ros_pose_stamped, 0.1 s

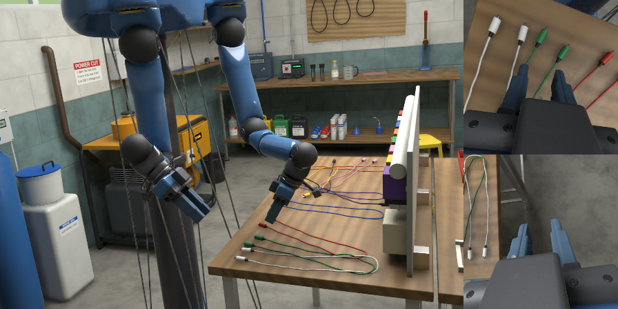R 392 -387 252, 65 20 -73, 30 -95 0, 28. L 372 -50 106, -47 -19 -86, -38 92 1, 34. Base. Camera 1105 -1162 681, -59 76 -27, 80 59 -10
right_pose: {position: {x: 0.3924, y: -0.3875, z: 0.2520}, orientation: {x: -0.920, y: -0.140, z: -0.362, w: 0.054}}
right_gripper: {position: 0.0285}
left_pose: {position: {x: 0.3725, y: -0.0500, z: 0.1055}, orientation: {x: 0.189, y: -0.947, z: 0.047, w: 0.255}}
left_gripper: {position: 0.0336}
base: {forward: 0.0000, left: 0.0000, turn_left: 0.000}

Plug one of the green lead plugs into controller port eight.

right_pose: {position: {x: 0.3923, y: -0.3874, z: 0.2521}, orientation: {x: -0.920, y: -0.140, z: -0.362, w: 0.055}}
left_pose: {position: {x: 0.3537, y: -0.0714, z: 0.0923}, orientation: {x: 0.080, y: -0.962, z: 0.021, w: 0.259}}
base: {forward: 0.0001, left: 0.0000, turn_left: 0.000}
